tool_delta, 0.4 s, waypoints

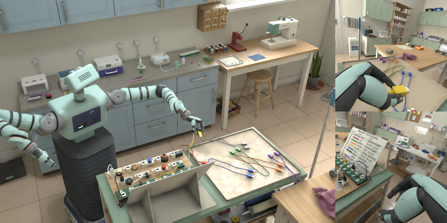R -576 1075 1201, 39 86 32, 64 0 -77, 16, tips 12 20 104, 13 59 105, 6 36 62. L 156 1151 1525, 15 58 -80, -98 2 -17, 6, tips 13 -27 105, 13 -52 105, 5 -38 53. Base. Camera 1320, -1 55 84, 100 2 0

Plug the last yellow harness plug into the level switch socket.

R500500500t500500500i499501500m500500500 L593541442472483525494t502481493i503519493m500500500 B500500500
